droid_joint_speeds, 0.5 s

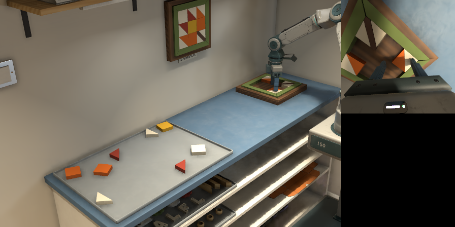R joints -37 -51 -133 93 -44 56 -37, -151 -514 53, 0 0 -100, 70 72 0, 69. Torso joints 443. Base. Camera 1578 630 918, -60 -67 -44, -73 68 -5

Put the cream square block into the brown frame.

[-0.11, 0.17, 0.19, 0.33, -0.03, -0.04, 0.44, 0.38, -0.001, 0.000, 0.000, 0.000]
